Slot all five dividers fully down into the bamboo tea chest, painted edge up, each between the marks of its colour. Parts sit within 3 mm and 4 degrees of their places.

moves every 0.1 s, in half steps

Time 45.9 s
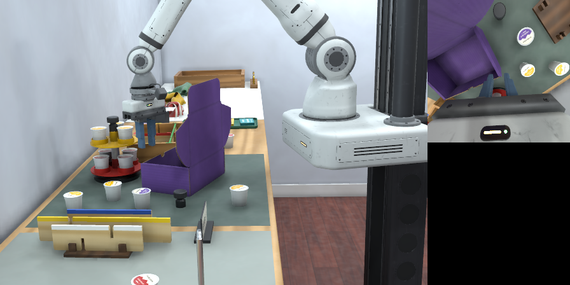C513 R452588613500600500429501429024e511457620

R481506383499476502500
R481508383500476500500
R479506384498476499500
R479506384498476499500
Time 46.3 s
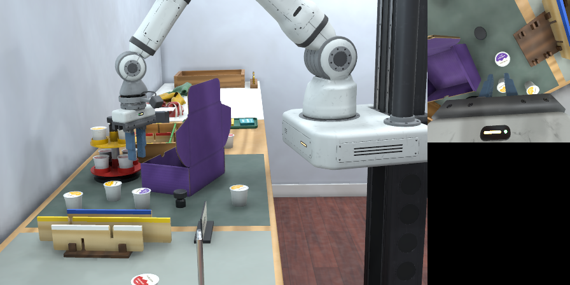C513 R449589590500600501442501418024e509462607

R478506383497476500500
R479508382499476502500
R479508384500476500500
R478506383500476500500
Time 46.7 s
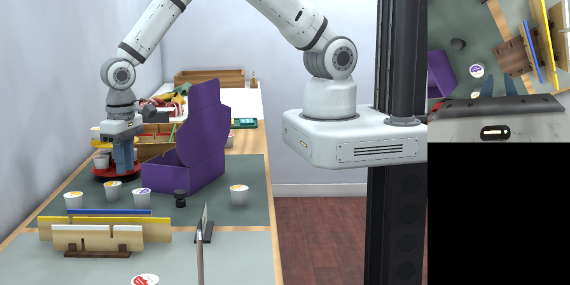C513 R445591566500600501457501410024e507469595

R477506385499476502500
R478508383499476502500
R479512384498476499500
R478516386498476499500
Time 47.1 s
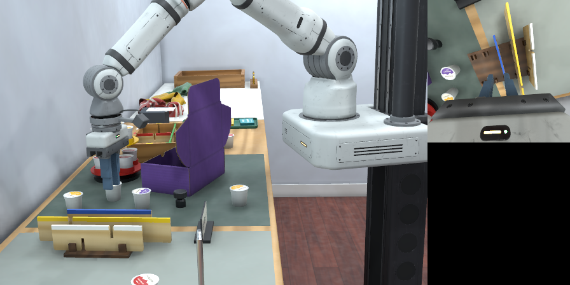C513 R441592543500600501472501404024e505479583

R477522390499476502500
R480528397499478502500
R487532425500484500500
R491532456500492500500
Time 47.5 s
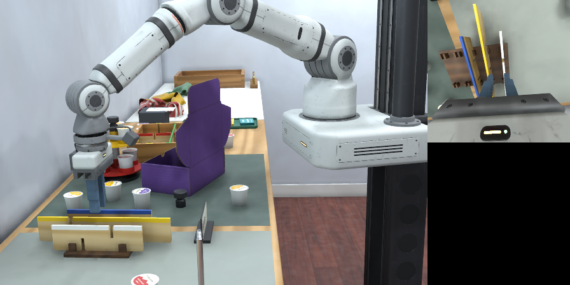C513 R437598523501600501487501401024e503495572

R495520484499496502500
hold
hold
hold
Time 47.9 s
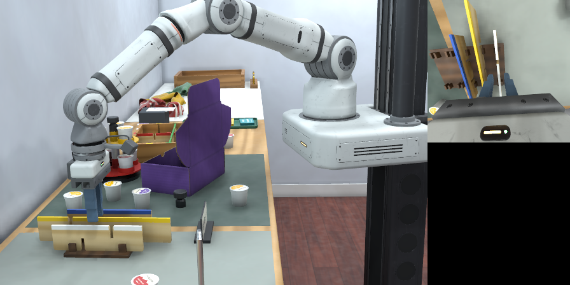C513 R436600521500600500489500401024e502498570

R500500500
R500506500
R500516500
R502532501
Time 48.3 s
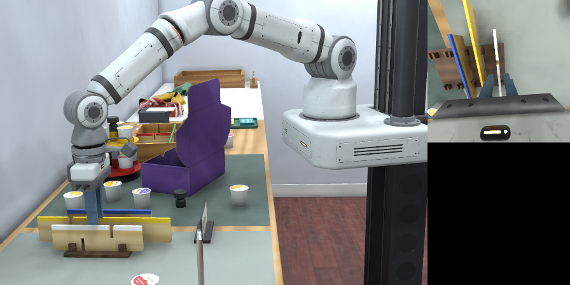C513 R436602521500600500489500401024e502499570

R502546501
R502548501
R500540500
R500524500
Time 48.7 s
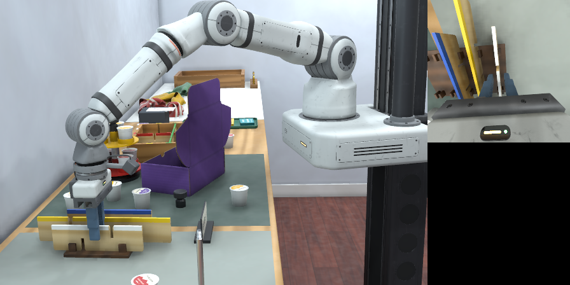C513 R437611521500600500489500401024e501504569

R500510500
hold
R500500500500500500476
hold
hold
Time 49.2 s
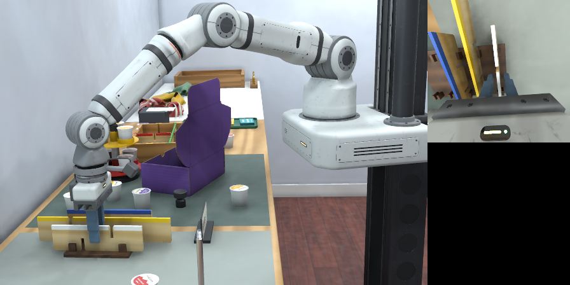C513 R436612521500600500489500401019e500506569

hold
hold
hold
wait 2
R500480500
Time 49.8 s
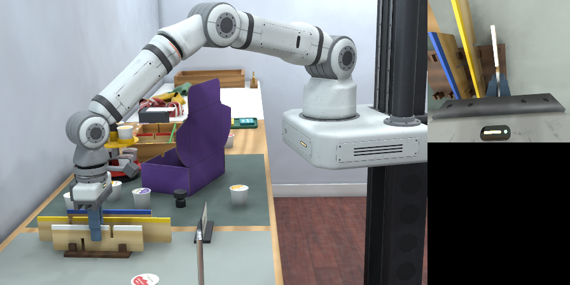C513 R436612521500600500489500401004e500506569

R500456500
R500422500
R502402504500502500500
R506396522500514500500
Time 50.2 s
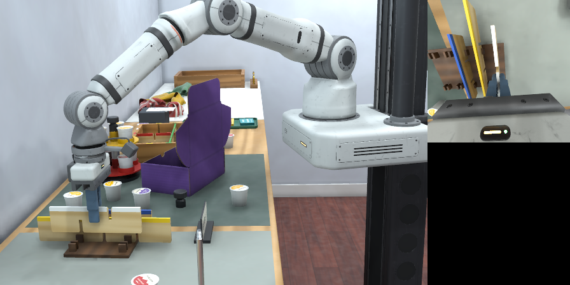C513 R436599521500600500488500401004e503497571

R509400544500528500500
R514412568500538497500
R516420582500540497500
R517430590501542498500
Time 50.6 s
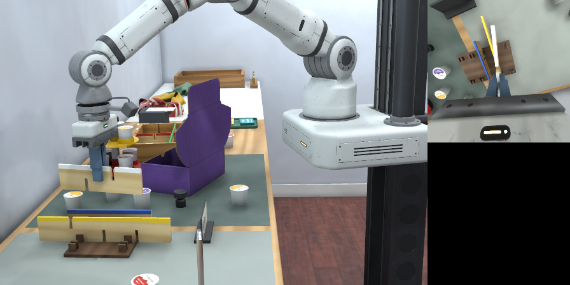C513 R439581533500600500466500406004e507479579

R517436593502542501500
R518444599500542500500
R517452603500540500500
R517460608501540498500
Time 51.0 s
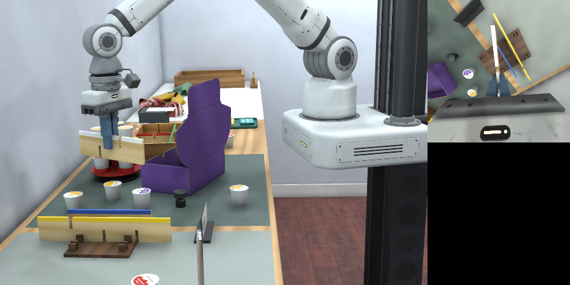C513 R442569552500600499441499420004e513464592

R517466608501540498500
R515472609501542498500
R513478612500542500500
R513486615502540501500
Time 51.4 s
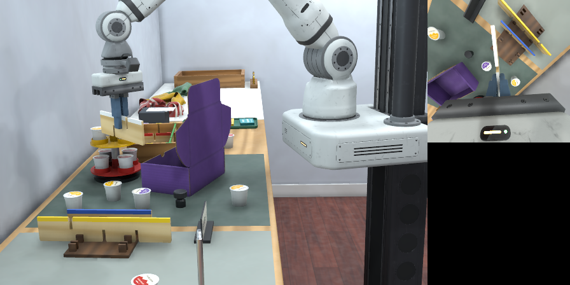C513 R444563574500600499420500440004e518455604

R515490614503540500500
R513492612501540498500
R512494614500542500500
R512496614500542500500
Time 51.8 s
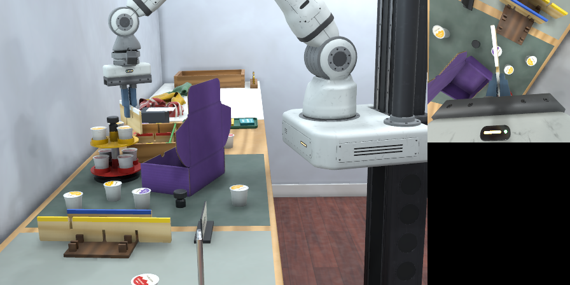C513 R447562597500600499406500465004e521450614

R512496614502540501500
R512496614501540498500
R513496615501540498500
R512496614501542498500
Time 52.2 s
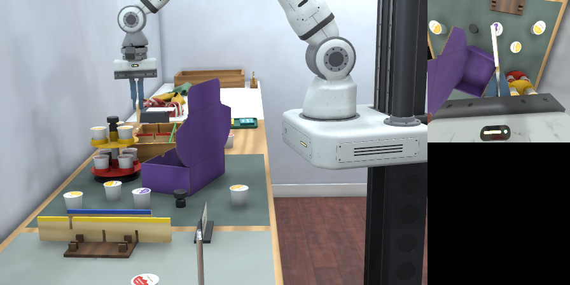C513 R449561620500600499400500493004e524447625

R512498614502542501500
R512498614502540501500
R513498615500540500500
R512498614501540498500
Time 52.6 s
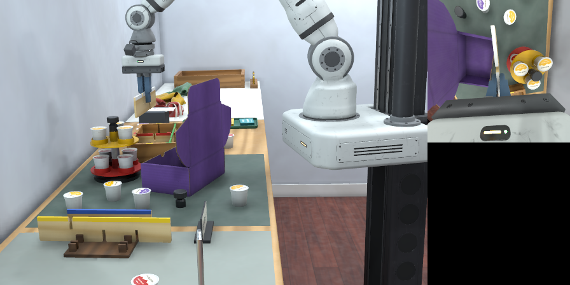C513 R451561643500600499402500521004e525447634

R510502613501542498500
R510506613503542500500
R509510614502540501500
R507514613500540500500
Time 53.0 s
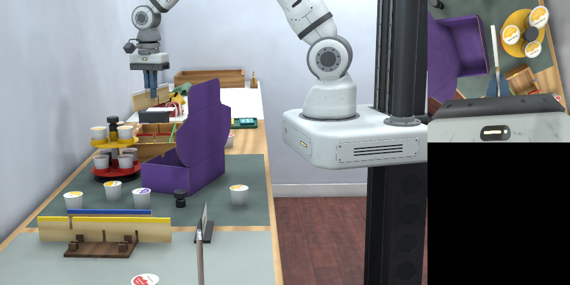C513 R452562666500600500412500548004e525449644

R507518613500540500500
R506522612500542500500
R506526612502542501500
R504530611503540500500
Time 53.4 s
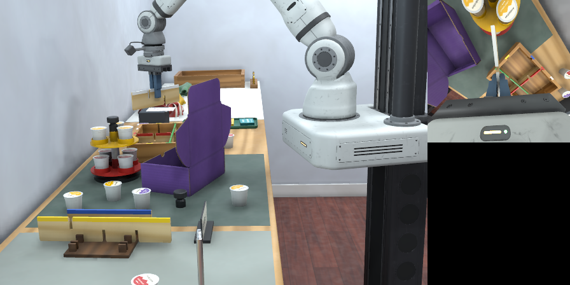C513 R453566689500600499430501571004e522454655

R503534610503540500500
R501538608500540500500
R502540607500542500500
R501542606500542500500
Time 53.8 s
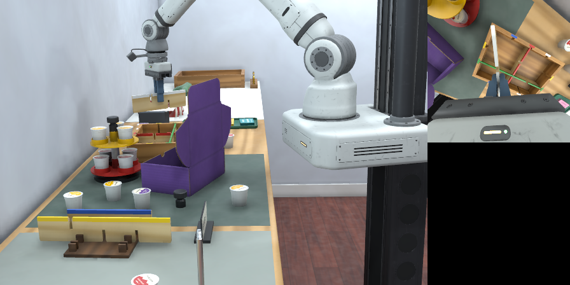C513 R454574711500600499453501588004e518463668

R499544604502540501500
R499546604502540501500
R502550604502540501500
R501554598500540500500
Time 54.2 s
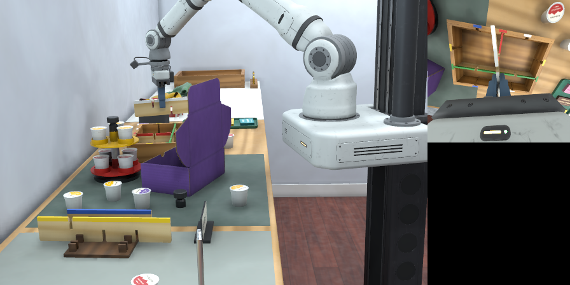C513 R453583732500600500479500598004e515476681

R501556588500538500500
R501550566502528501500
R500540540503518500500
R500522517
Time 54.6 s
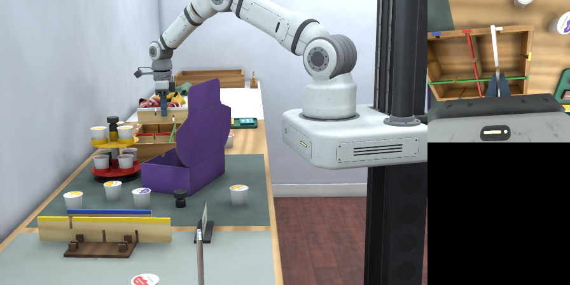C513 R453593746500600500500500600004e513490690

hold
hold
hold
R501500498
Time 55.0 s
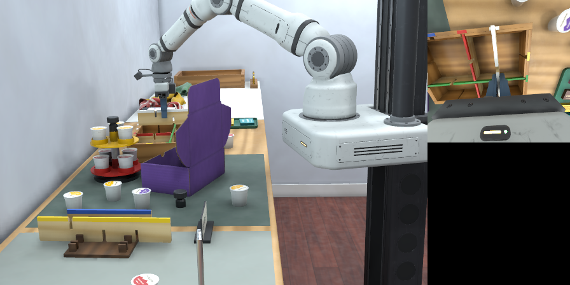C513 R453594746500600500501500600004e512491690

R501504498
R501510498
R500514500
R500516500
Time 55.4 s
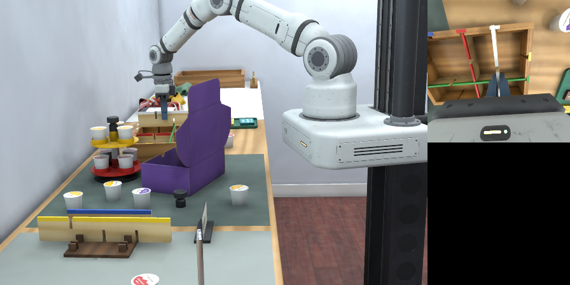C513 R453596746501600500501500600004e512492691

R500518500
R500520500
R500524500
R500526500
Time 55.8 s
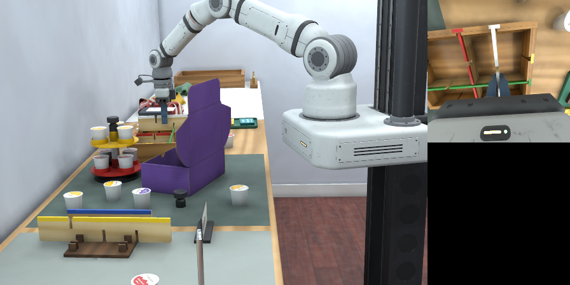C513 R453600746501600500501500600004e511494691

R500526500
R500524500
R500524500
R500524500
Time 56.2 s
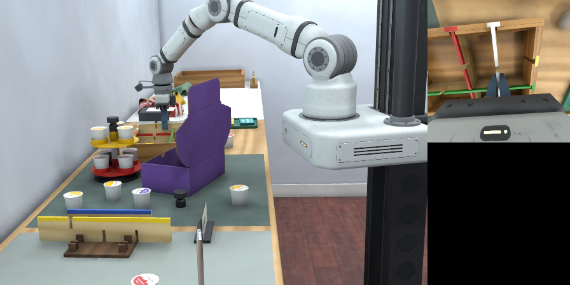C513 R453606746501600500501500600004e510497692

R500526500
R500526500
R500522500
R500516500
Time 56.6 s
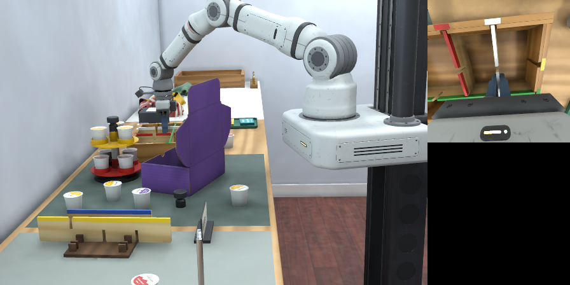C513 R453611746501600500501500600004e510501693

R500508500
R500504500
hold
hold
R500500500500500500520
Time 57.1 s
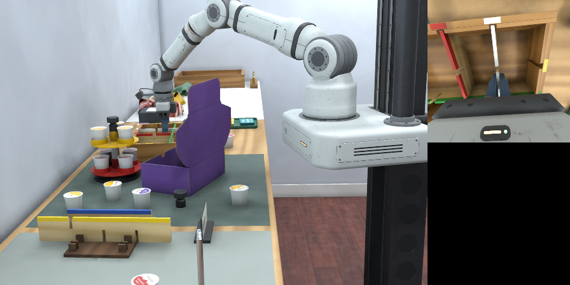C513 R453612746500600500501500600004e510501693

hold
hold
hold
hold
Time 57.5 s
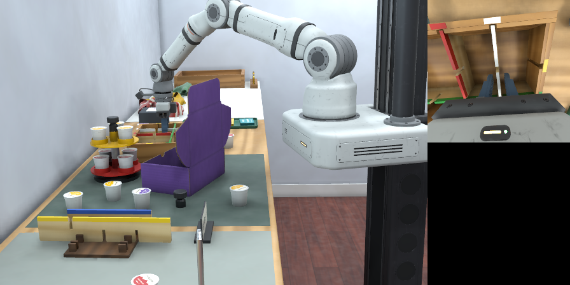C513 R453612746500600500501500600024e510501693

hold
hold
hold
R500480500
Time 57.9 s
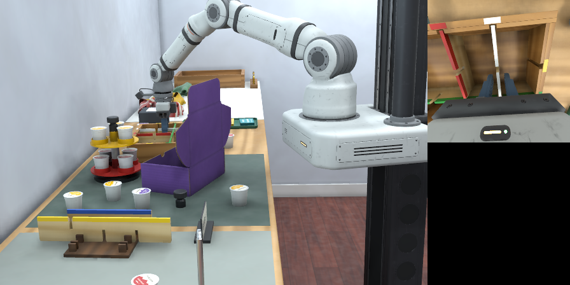C513 R453612746500600500501500600024e509501693

R501458498
R502432494
R503422482
R502424454
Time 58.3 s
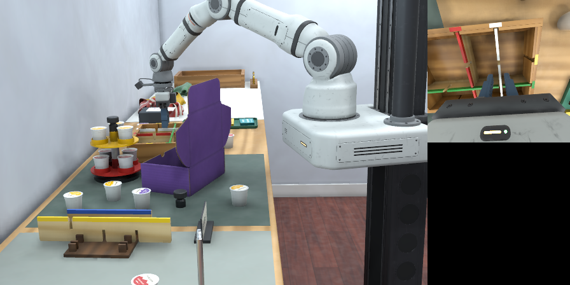C513 R453601745500600500501500600024e511493691

R503436420498502499500
R504450395
R504460388500502500500
R505468384500502500500
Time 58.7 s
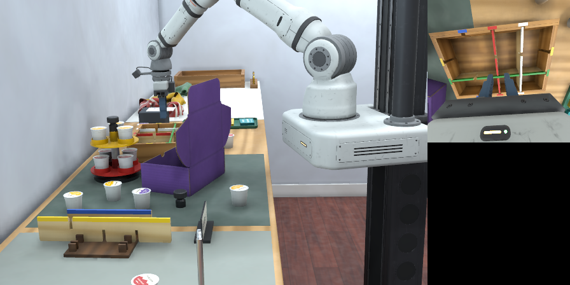C513 R454590727500600500502500600024e513476680

R505470381
R505472381498502499500
R505474384
R505476384
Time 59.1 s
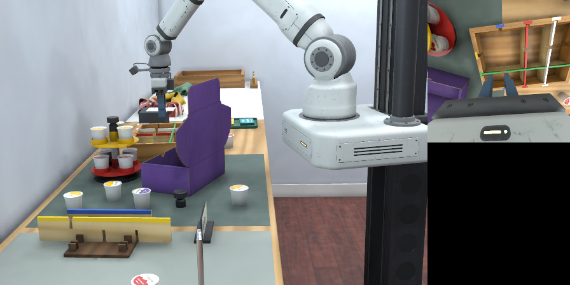C513 R455584703500600500503500600024e515464666

R505476381499502502500
R502476381
R500478380498502499500
R495482381498502499500
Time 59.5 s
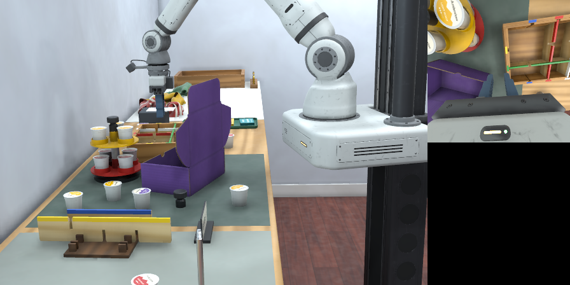C513 R456580679500600500504500600024e518456653

R490486380
R487490380
R485492381498502499500
R482496381
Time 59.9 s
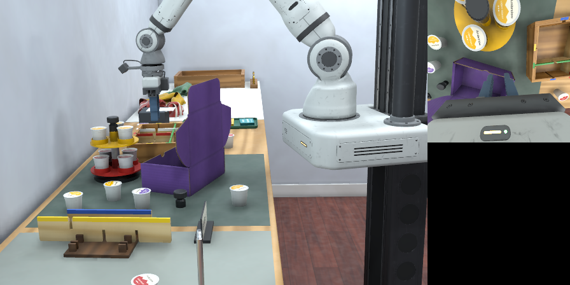C513 R454577655500600500505500600024e518452641

R476500382500502500500
R473504382
R469506384499502502500
R468510386
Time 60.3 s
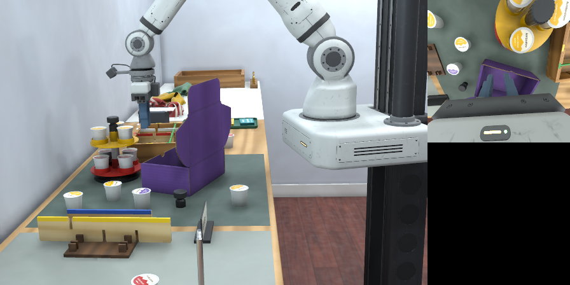C513 R450578631500600501507499600024e516453629

R467512385497502500500
R471514383
R471514383500502500500
R475516384500502500500
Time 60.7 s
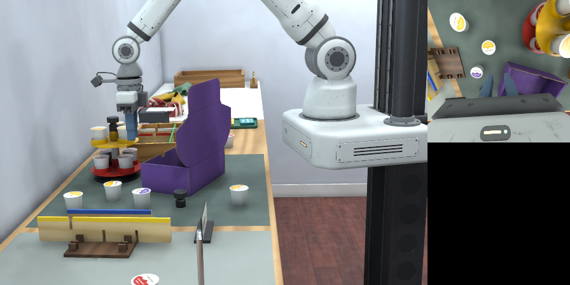C513 R444580608500600500508500600024e511458618

R475518384
R476518382499502502500
R478518383
R481518383
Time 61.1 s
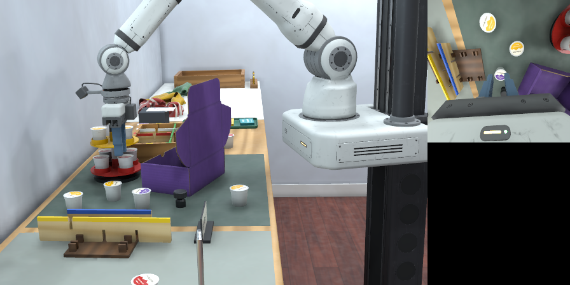C513 R439584584500600501509499600024e507465605

R481520383497502500500
R481520383
R481522383
R482524384500502500500
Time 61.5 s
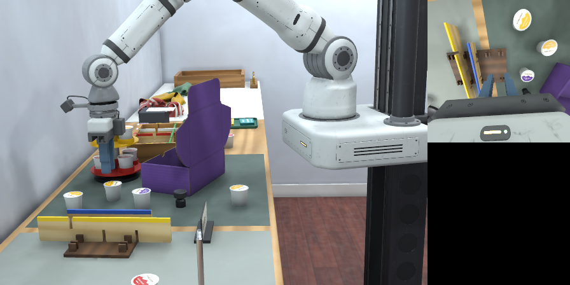C513 R436588560500600500510500599024e504474593

R481528386
R481536388
R484540398
R490542427
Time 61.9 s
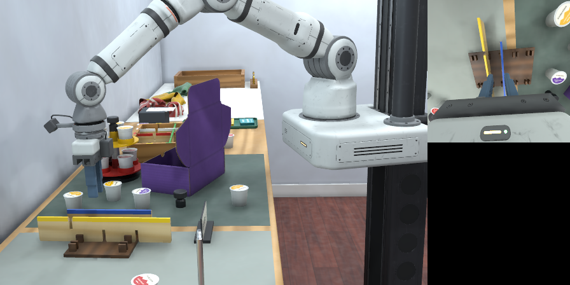C513 R433595538501600501511499599024e501489580

R493536457
R496522482
R499508494
hold
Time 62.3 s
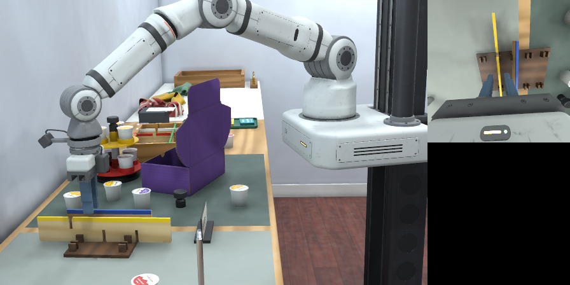C513 R432600532500600500511500599024e499495577

hold
hold
R500510500
R502524501
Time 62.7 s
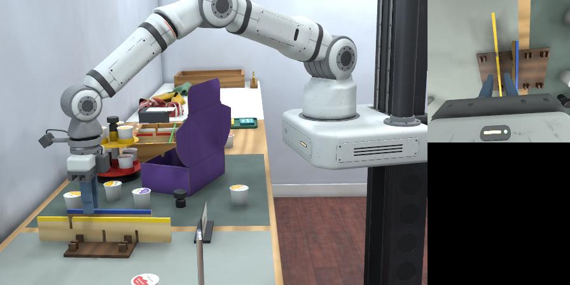C513 R432601532500600500511500599024e499495577

R502540501
R502548501
R500544500
R500534500
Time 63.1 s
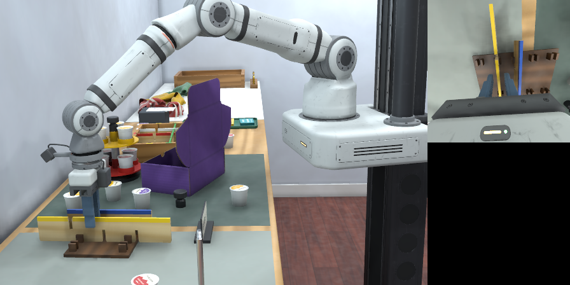C513 R432609533500600500511500599024e498501576

R500518500
hold
hold
R502500501500500500476
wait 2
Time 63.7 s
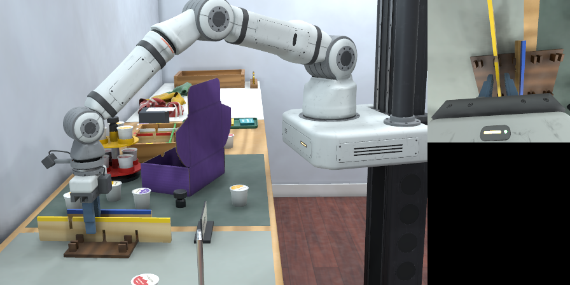C513 R432612533500600500511500599024e497502575

R500498500
hold
hold
hold
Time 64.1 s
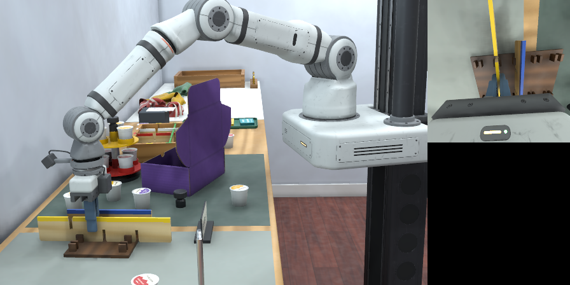C513 R432612533500600500511500599005e497502575

hold
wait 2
R500482500
R500460500
R500426500
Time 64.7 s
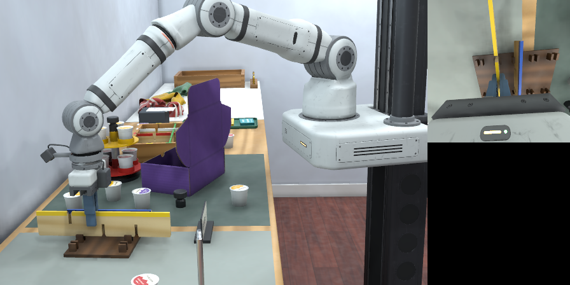C513 R432607533500600500511500599004e498500576

R500406503
R494402521500492500500
R489414544500482500500
R482430574500474500500
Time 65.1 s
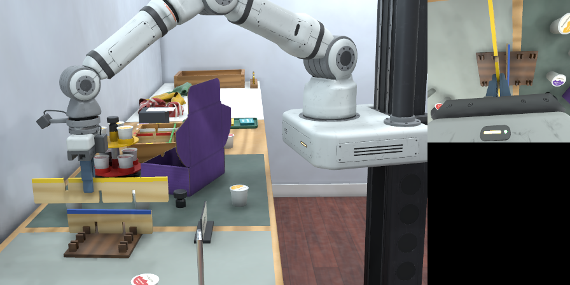C513 R430589538500600500503500600004e501488580

R476442592500472500500
R475452604501470498500
R474458608501470498500
R481464611500470500500
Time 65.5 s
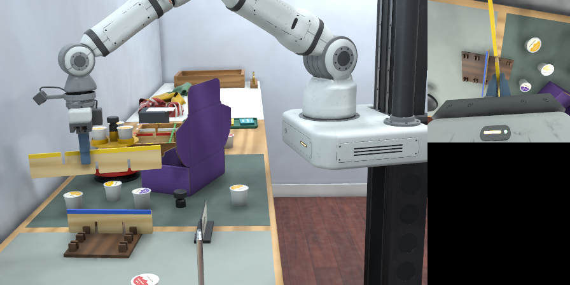C513 R425579559500600500482500598004e500479591

R490468613500470500500
R500472613502470501500
R507474613502470501500
R517478613500470500500
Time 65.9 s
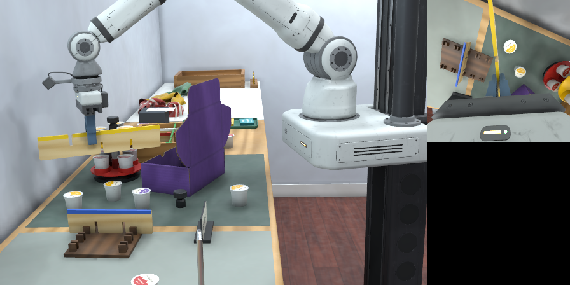C513 R425574581500600500462500593004e502470604

R527480613501468498500
R534482611501468498500
R538484609503470500500
R541486608500470500500
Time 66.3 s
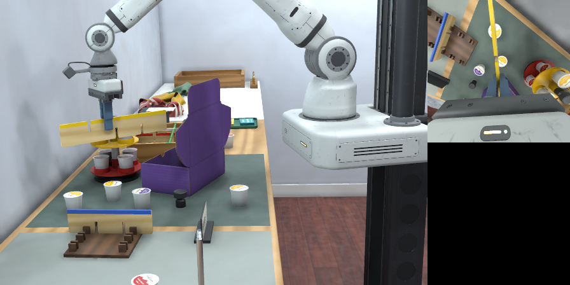C513 R431571604500600500443500582004e507462615

R547488608500470500500
R548488606500470500500
R548488606503470500500
R548488606503470500500
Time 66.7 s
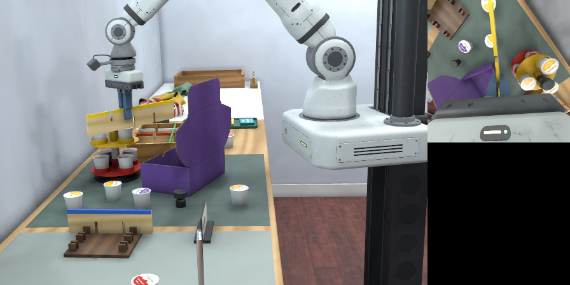C513 R440569625500600500427500568004e514455625

R548490606501468498500
R548490606500468500500
R547490608500470500500
R544492608501470498500
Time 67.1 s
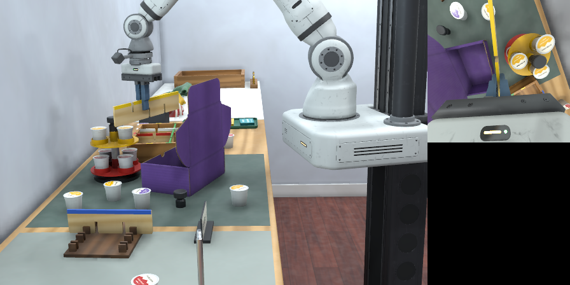C513 R449567647500600499414500551004e521450635

R541496608501470498500
R534502611501470498500
R527506613502470501500
R521512616502468501500
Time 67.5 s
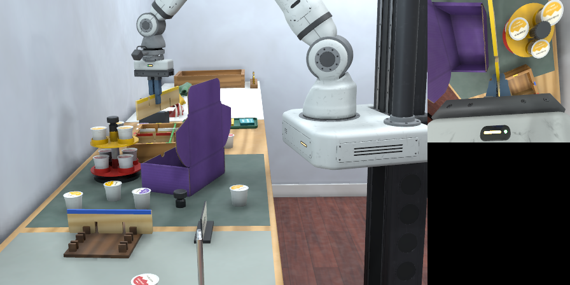C513 R455567670500600499405500532004e524449645

R513518612500468500500
R503526612501470498500
R491532611503470500500
R482540607502470501500
